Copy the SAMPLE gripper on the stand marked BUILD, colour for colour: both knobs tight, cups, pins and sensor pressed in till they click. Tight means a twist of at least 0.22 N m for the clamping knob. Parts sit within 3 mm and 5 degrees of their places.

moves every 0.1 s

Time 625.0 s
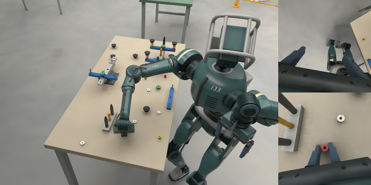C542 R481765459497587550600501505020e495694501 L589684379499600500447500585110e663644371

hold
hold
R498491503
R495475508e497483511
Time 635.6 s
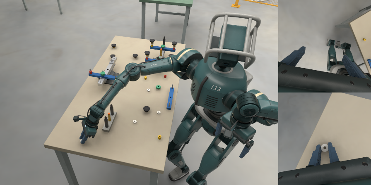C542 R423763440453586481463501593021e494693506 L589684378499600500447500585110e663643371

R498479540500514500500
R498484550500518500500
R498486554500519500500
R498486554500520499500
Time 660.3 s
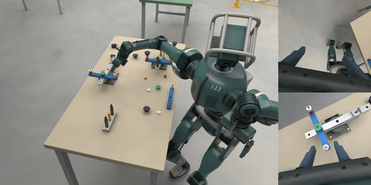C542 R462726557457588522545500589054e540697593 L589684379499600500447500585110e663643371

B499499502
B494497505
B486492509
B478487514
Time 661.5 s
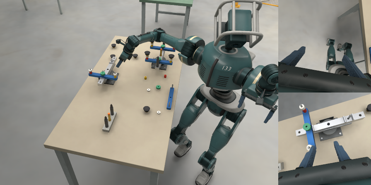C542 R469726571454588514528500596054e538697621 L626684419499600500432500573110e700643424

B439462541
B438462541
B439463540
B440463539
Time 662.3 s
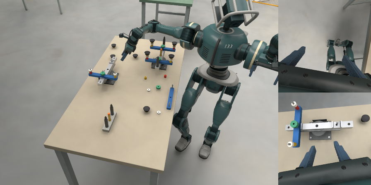C542 R473726592452588502505500600054e530697655 L663684481499600499417500555110e732643500

B459476527
B465479523
B472483519
B478487514
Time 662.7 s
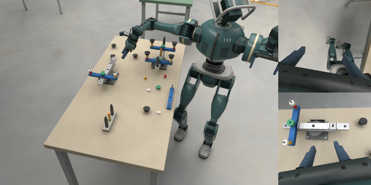C542 R474726598452588499498500600054e526697665 L670684499499600499413500550110e739643525

B485492510
B493496505
hold
hold
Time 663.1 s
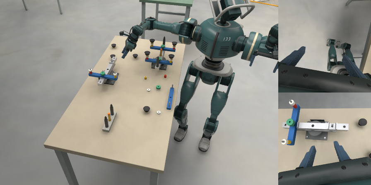C542 R474726599452588498497500600054e525697667 L671684503499600499412500548110e740643531

hold
hold
hold
hold
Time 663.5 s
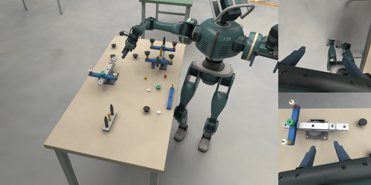C542 R474726598452588499497500600054e525697667 L671684503499600499413500548110e740643531

R513505490500494499500
R528510479500488498500
R538514472500484498500
R541516468500482498500
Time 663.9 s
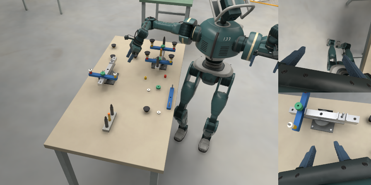C542 R486730589454588490479500598054e524697667 L671684503499600499413500548110e740643531

R543517467501480498500e493495491
R544517467501480497500e491495489
R544516468501481497500
R544516468501481497500
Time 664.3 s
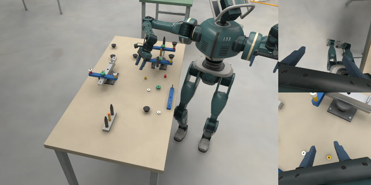C542 R504737575462590480452499588054e520693662 L671684503499600499413500548110e740643531

R544517468501480498500
R544516468501480498500
R544516468501481497500
R545516468501481497500
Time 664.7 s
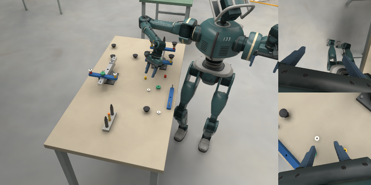C542 R523744562471592472430500571054e513686649 L671684503499600499413500548110e740643531

R545517469501480498500e486481453
R545516469501480498500
R543515469502481498500
R544516469502481498500
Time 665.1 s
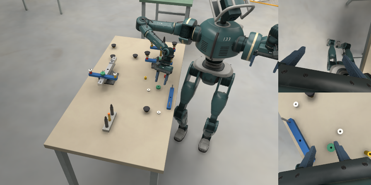C542 R539750550481593468414500551054e508679627 L671684503499600499413500548110e740643531

R544516469502480499500
R543515469501481499500
R536513474501484499500
R528510481501488499500e507499465
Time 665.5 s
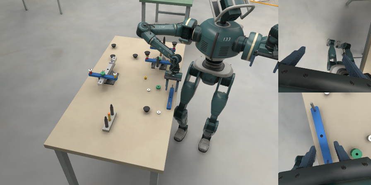C542 R558757537491594467403500524054e510678603 L671684503499600499413500548110e740643531

R515505489500493499500e505498481
hold
hold
hold
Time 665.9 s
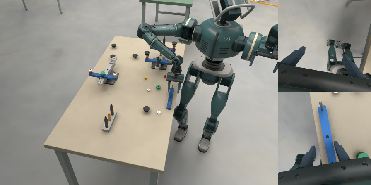C542 R560758535493594466402500521054e511677598 L671684503499600499413500548110e740643531

hold
hold
R499500501
hold
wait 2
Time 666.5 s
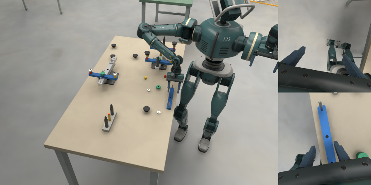C542 R560758535493594466402500521054e511677598 L671684503499600499413500548110e740643531

R496508503500501500500
R492516505500502500500
R493520505
R497518502
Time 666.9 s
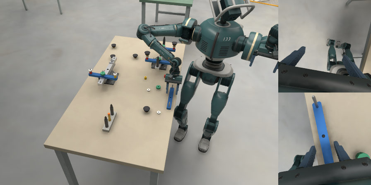C542 R558763537493594467403500522054e510681600 L671684503499600499413500548110e740643531

R499511501
hold
hold
hold
R500500499500500500460
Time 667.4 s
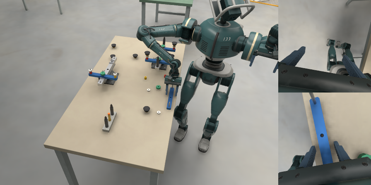C542 R558766537493594466403500522054e510682599 L671684503499600499413500548110e740643531

R500500499500500500460
R500500500500500500460
R500500500500500500460
R500500500500500500464
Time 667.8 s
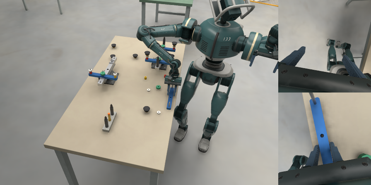C542 R558766537493594466403500522028e510682599 L671684503499600499413500548110e740643531

hold
R499498501500501500500
R494486505500503500500
R485473509500507500500
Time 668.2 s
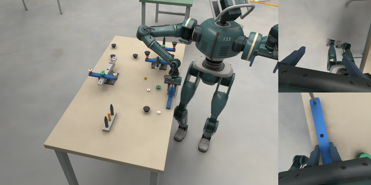C542 R557764538492594467403500524028e510681601 L671684503499600499413500548110e740643531

R473469517500512501500
R463471525500517501500
R457473529500519500500
R456473530500520500500
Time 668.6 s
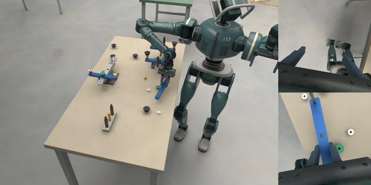C542 R543752547485594470411500545028e508678621 L671684503499600499413500548110e740643531

R456473530500520501500
R456473530500520501500
R456473530500520501500
R456473530500520501500
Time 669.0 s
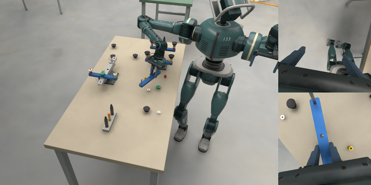C542 R525741560477594475427500569028e511683644 L671684503499600499413500548110e740643531

R456473530500520501500
R457474530500520501500
R456475530500520501500
R456479530500520501500
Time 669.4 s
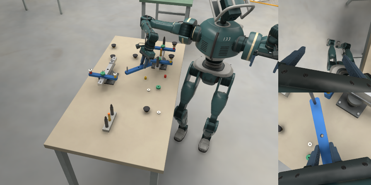C542 R507730573471594483450500586028e517689656 L671684503499600499413500548110e740643531

R456488531500520501500e510513515
R456498531500520501500e508513511
R457504531500520501500e508511511
R457506531500520501500e506508507
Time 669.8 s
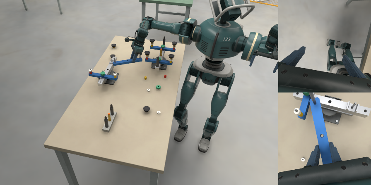C542 R491728584468594491473500596028e520694662 L671684503499600499412500548110e740643531

R457505531500520502500e505506506
R458506531501520501500e503504504
R458506531500520501500
R459506530500519501500
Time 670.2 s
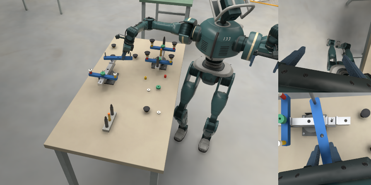C542 R471731599467594502506500600028e522696664 L671684503499600499413500548110e740643531

R465505526500517501500
R473503519501513502500
R484501510501507502500
R494499503
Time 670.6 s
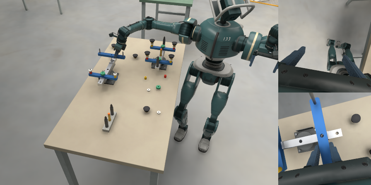C542 R460733608467594509524500597028e521694663 L671684503499600499413500548110e740643531

hold
hold
R501505498
R501511497500499500500
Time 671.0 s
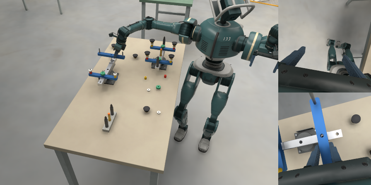C542 R460734607467594509525500597028e521694663 L671684503499600499413500548110e740643531

R501511498
R500508499
R501508500500500501500
R500509500
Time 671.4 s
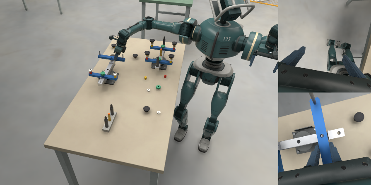C542 R460739607467594508524500597028e521694663 L671684503499600499413500548110e740643531

R500510500
R500511500
R500511500
R500511500e500505499
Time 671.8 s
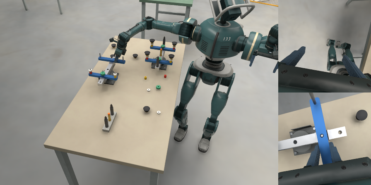C542 R460744607467594508524500597028e521694663 L671684503499600499413500548110e740643531

R500506500e501504501
hold
hold
R500501500500500500530
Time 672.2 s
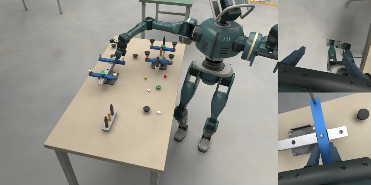C542 R460745607466594508524500597028e521695663 L671684503499600499413500548110e740643531

hold
hold
hold
hold
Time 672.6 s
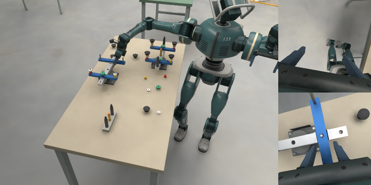C542 R460746607466594508524500597055e521695663 L671684503499600499413500548110e740643531

hold
R501497499
R504484497500500499500
R509468493
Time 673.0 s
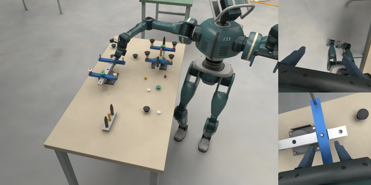C542 R460745607467594508524500597058e521695663 L671684503499600499413500548110e740643531

R518459487499500498500
R526460483499501496500
R534471478499501495500
R540485474499501495500
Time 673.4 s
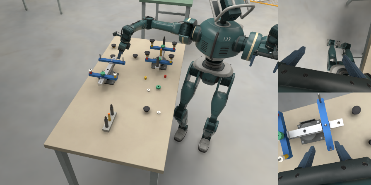C542 R470727600471595507524500597058e519692661 L671684503499600499413500548110e740643531

R544501472499501494500
R545512471499501494500
R545521471499501494500
R544524471498501494500
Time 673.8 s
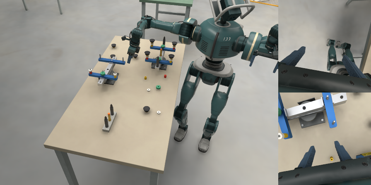C542 R489731587478597506526500597058e517689656 L671684503499600499413500548110e740643531

R544525471498500493500
R544525471498500493500
R544525471498501494500e491487475
R544524472498501494500e491485472
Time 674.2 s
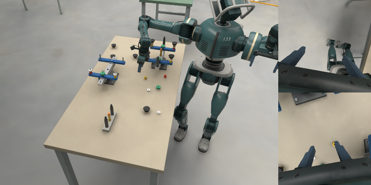C542 R507741575486599504526500596058e513685648 L671684503499600499413500548110e740643531

R543523472498501494500
R543524472498501494500
R544524471498500494500
R543523472498500494500
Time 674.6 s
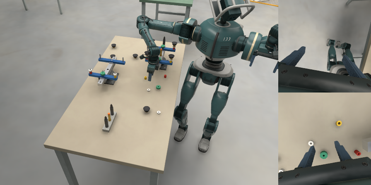C542 R526751563494600502527500596058e509679632 L671684503499600499413500548110e740643531

R536519476498500495500e497494461
R527515482498501496500
R515508490
R505503496
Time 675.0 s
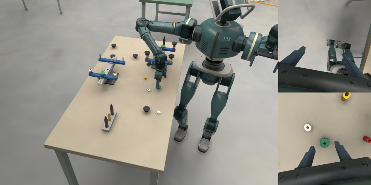C542 R537757556499600500528500596058e508678620 L671684503499600499413500548110e740643531

hold
hold
R499506500
R499513501
